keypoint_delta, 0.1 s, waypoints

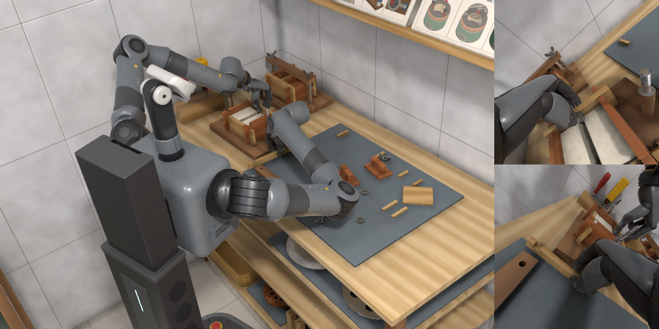R -28 1126 1564, 0 100 1, -56 -1 83, 6, tips 17 36 123, 25 60 124, 6 58 125, -13 40 61. L -70 1061 1755, -2 100 2, -82 0 -57, 6, tips 16 -35 124, 24 -58 124, 6 -58 125, -14 -43 56. Base. Camera 1163, -7 60 80, 99 12 0

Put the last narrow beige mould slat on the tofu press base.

R499485501498500504506501493t502519493i499490496m500491495r500501497 L499500500507500504497500496t502479492i499508497m500510495r500501500 B500500500
